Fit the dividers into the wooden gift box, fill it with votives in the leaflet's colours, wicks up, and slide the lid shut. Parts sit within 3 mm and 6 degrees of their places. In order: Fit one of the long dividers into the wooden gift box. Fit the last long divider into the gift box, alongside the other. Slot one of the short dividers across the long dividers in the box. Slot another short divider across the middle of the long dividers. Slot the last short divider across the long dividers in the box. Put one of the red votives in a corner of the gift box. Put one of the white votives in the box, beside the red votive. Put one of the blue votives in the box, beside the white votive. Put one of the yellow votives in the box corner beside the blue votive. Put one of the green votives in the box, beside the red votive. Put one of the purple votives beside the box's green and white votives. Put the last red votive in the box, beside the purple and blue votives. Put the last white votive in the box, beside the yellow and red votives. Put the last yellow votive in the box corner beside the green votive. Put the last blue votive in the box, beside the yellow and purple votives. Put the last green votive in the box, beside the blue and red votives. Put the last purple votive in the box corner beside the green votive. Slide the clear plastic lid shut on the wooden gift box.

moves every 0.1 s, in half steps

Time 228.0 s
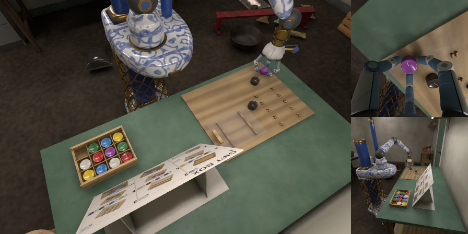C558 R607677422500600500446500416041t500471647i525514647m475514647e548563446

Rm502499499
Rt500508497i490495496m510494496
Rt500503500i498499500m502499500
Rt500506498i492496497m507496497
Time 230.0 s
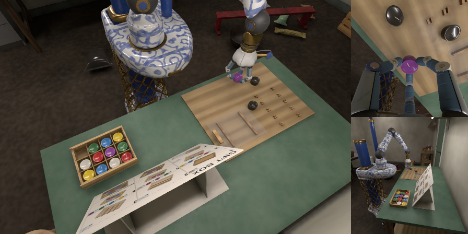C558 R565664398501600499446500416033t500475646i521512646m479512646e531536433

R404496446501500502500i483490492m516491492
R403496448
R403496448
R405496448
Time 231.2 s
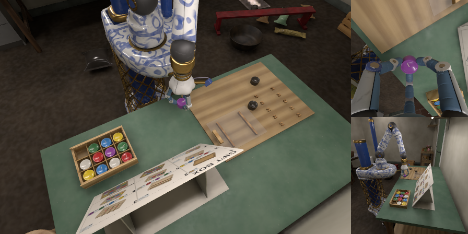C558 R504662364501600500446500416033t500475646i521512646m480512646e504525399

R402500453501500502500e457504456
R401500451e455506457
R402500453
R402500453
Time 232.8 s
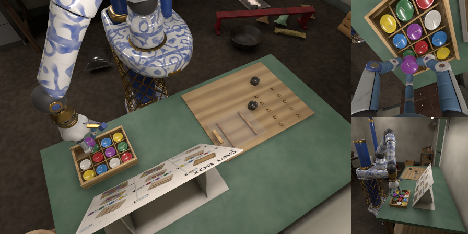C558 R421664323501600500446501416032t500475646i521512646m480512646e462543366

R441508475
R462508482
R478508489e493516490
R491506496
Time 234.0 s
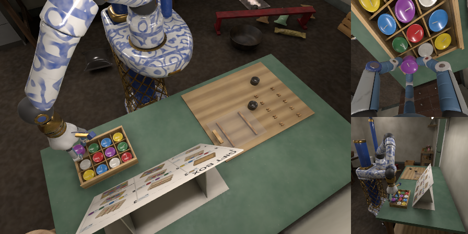C558 R414669319500600500446500416032t500475646i521512646m480512646e457551361

R500520500
R502512499
R500506500
hold
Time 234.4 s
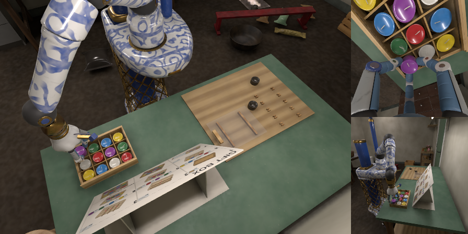C558 R414672319500600499446499416032t500475646i521512646m480512646e456552360

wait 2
Rt500506498i491495497m508496497
Rt500501500i499500500m501500500
Rt500499500i501500500m499500500
Rt500498500i501501500m499501500
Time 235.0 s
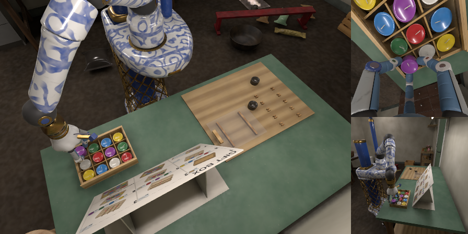C558 R414672319500600499446499416036t500473646i523513647m478513646e456552360

Ri501501499m498501499
Rt500498500i502501500m498501500
hold
Ri502501500m498501500
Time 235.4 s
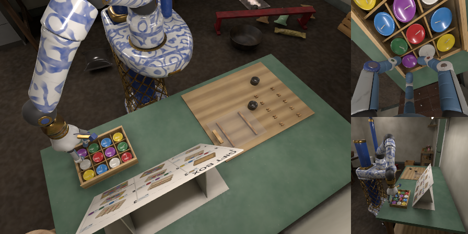C558 R414672319500600499446499416040t500471646i525514646m476513646e456552360

R500494500t500499500m498501500
R500486500t500499500i501501500
R502476499i501501500m498501501
R502466499t500499500
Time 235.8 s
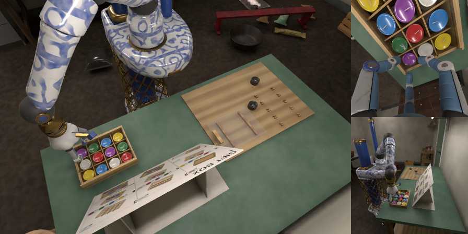C558 R414668319500600499446499416043t500470646i526515646m474515646e457550361

R501462502
R500462500
R500470500
R500482500
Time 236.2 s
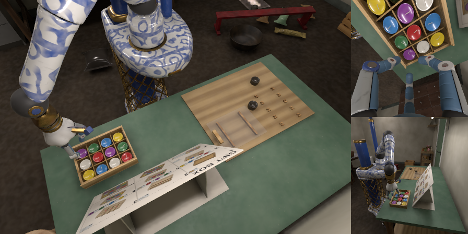C558 R414661319500600499446499416044t500470646i526515646m474515647e458546364

R500492500
hold
hold
hold
R500492500
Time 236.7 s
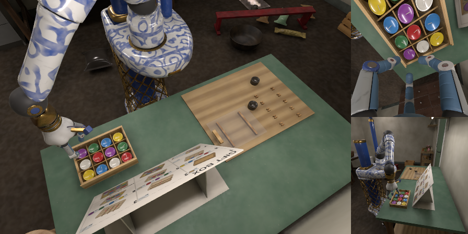C558 R414660319500600499446499416044t500470646i526515646m474515647e458546364

R501488498502500499500
R505500488509500504500
R509520479517500508500
R507532481524500512500
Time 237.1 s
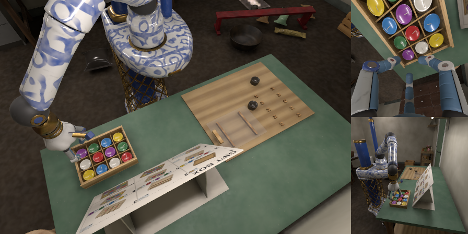C558 R415662316497600507446504416044t500470646i526515646m474515647e461549361

R505532488529500515500
R503522495525502514500
R501514498515502510500
R500506500507500504500
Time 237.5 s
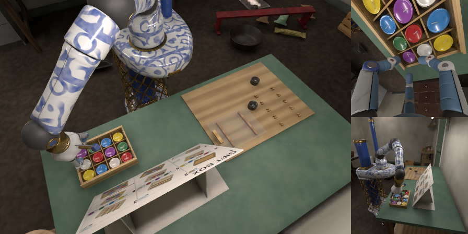C558 R415667316488597523445513418044t500470646i526515646m474515647e466560354

hold
hold
R500512500
R498524501
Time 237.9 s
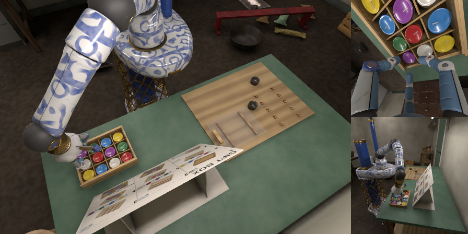C558 R415668316488597523445513418044t500470646i526515646m474515647e466562353

R498528501
R500524500
R500516500
R500508500
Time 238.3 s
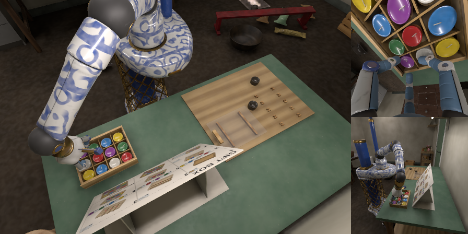C558 R415673316488597523445513418044t500470646i526515646m474515647e466565352

R499502502
R497502505i501501501
R495502505
hold
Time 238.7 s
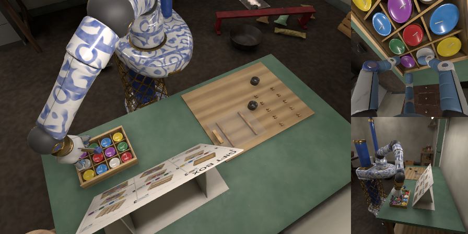C558 R414673316488597523445513418044t500470646i526514646m474515647e465564352

R497502505
R497502505i502502501
R497502505
hold
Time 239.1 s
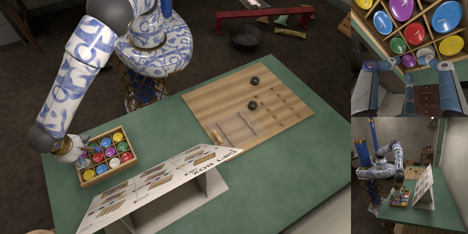C558 R414673317489597523445513418043t500470646i525514646m474515647e465564352

R497502503i503503502
hold
R499502502
hold
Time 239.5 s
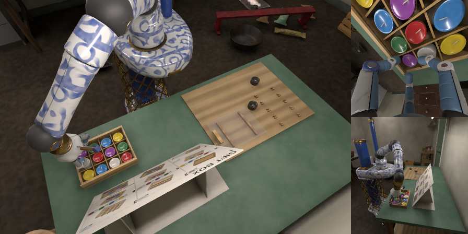C558 R414673318489597523445513418044t500470646i525515646m474515647e465564353

R500494500
R500484500i504503501
R500474500i502501500
R500468500i499499499
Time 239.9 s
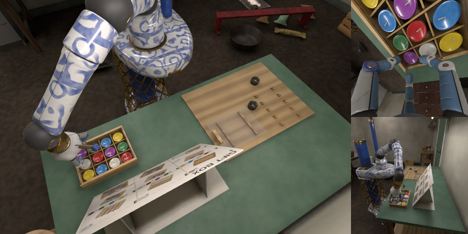C558 R414669318488597523445513418046t500470646i528517647m474515647e465562353

R500478500
hold
hold
hold
R501496502
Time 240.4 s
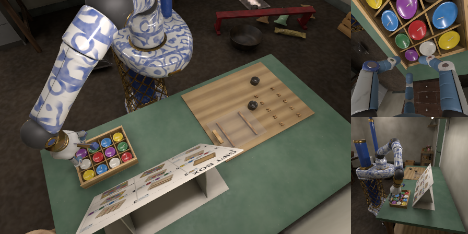C558 R414667318488597523445513418045t500470646i527516647m474515647e465560354

R501492502
R502490501
R505492505499498498500
R513494511499492496500
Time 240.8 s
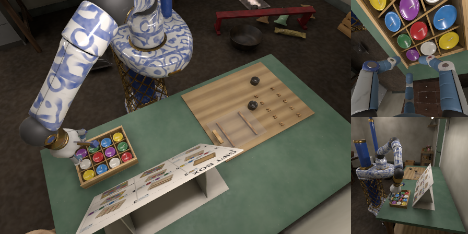C558 R414665318489597523446513417045t500470646i527516647m474515647e466559355

R519498516498484492500
R522500519498476486500
R522500521499472482500
R522500519499470482500
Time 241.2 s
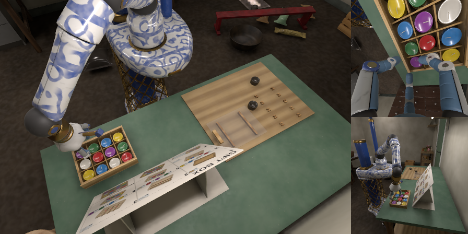C558 R419665322495598520464516408045t500470646i527516647m474515647e465553358

R522500519497468482500e488478516
R522500519497468482500
R522500519499468482500
R519502517499468482500
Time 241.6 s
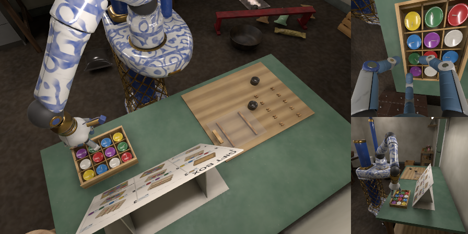C558 R424665326503598518489518402045t500470646i527516647m474515647e461549361

R521502517497470482500
R519504517497470482500
R517504516499468482500
R514506513499468480500
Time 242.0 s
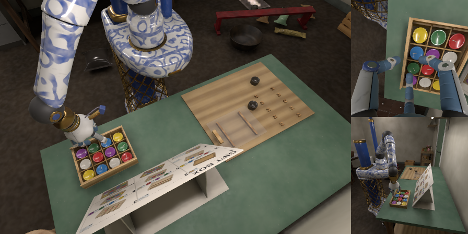C558 R428666330512598518515516402045t500470646i527516647m474515647e456546364

R508506508497470482500
R504506505498478486500
R502504501500486492500
hold
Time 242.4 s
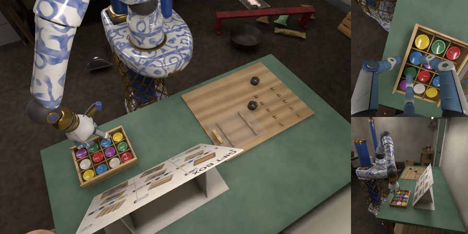C558 R430667330518597519530513406045t500470646i527516647m474515647e452547365

R500500500499498498500
hold
hold
R500510500
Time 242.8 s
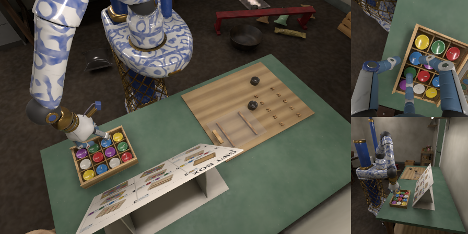C558 R430667331518597519531512406045t500470646i527516647m474515647e451547365

R502520499
R502524499
R500522500
R500514500
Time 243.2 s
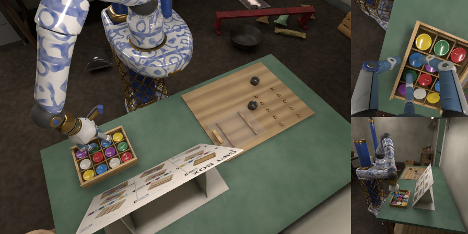C558 R430672331518597519530513406045t500470646i527516647m474515647e450550363

R500506500
R503504503
R504502505m499501500
R504502505
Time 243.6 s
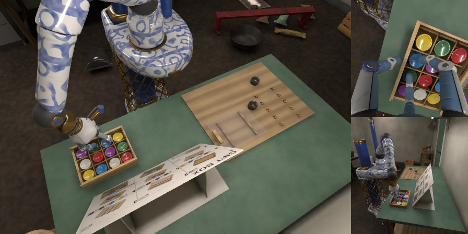C558 R430672331518597518530512406044t500470646i527516647m475514646e450550363

R504502505m498502501
R504502505
Rm497502502
R503500503
